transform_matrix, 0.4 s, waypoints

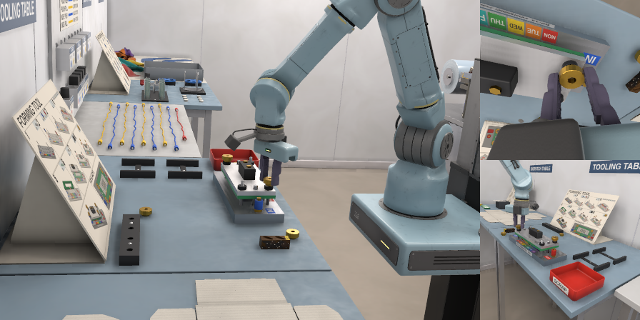R 455 41 90, 0 0 -100, -50 87 0, 26. Base. Camera 748 1255 480, -18 -94 -27, -98 17 7
matrix: -0.866 -0.501 0.000 0.455 -0.501 0.866 0.003 0.041 -0.002 0.003 -1.000 0.090; gripper: 0.026
base: 0.000 0.000 0.000

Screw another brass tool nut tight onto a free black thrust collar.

matrix: -0.928 0.371 -0.001 0.444 0.371 0.928 0.003 0.041 0.002 0.003 -1.000 0.088; gripper: 0.000
